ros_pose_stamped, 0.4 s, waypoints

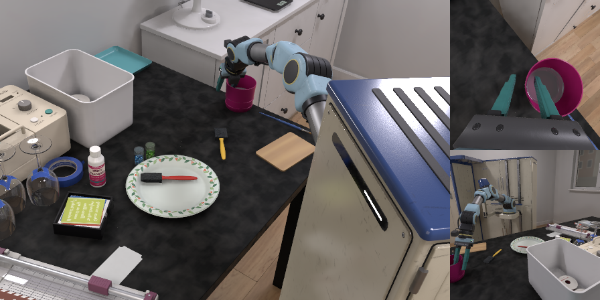R 258 -965 77, 3 -51 -86, -100 -5 0, 40. Camera 640 564 1032, -20 -76 -62, -98 19 8
pose: {position: {x: 0.2582, y: -0.9649, z: 0.0766}, orientation: {x: 0.699, y: -0.666, z: 0.190, w: 0.180}}
gripper: {position: 0.0400}

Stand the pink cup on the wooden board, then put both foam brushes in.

pose: {position: {x: 0.2587, y: -0.9648, z: 0.0769}, orientation: {x: 0.699, y: -0.666, z: 0.191, w: 0.180}}
gripper: {position: 0.0000}
